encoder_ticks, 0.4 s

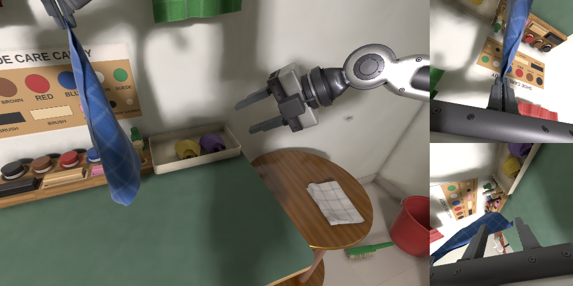R joints 100 67 -96 112 113 -39 -112, 487 -149 1047, 42 70 -57, -29 -49 -82, 50. L joints 125 30 -87 98 76 -102 -94, 505 139 1229, 69 23 -68, -38 92 -7, 2. Torso joints 376. Base. Head -10 37. Camera 126 -15 1264, 79 -14 -60, -17 -99 0
3191,2807,961,3327,3335,1603,778,50,3474,2385,1061,3162,2914,891,978,2,376,0,0,2048,1935,2468

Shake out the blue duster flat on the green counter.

3191,2807,961,3327,3335,1603,778,50,3478,2391,1044,3189,2883,896,939,3,376,0,0,2048,1935,2467
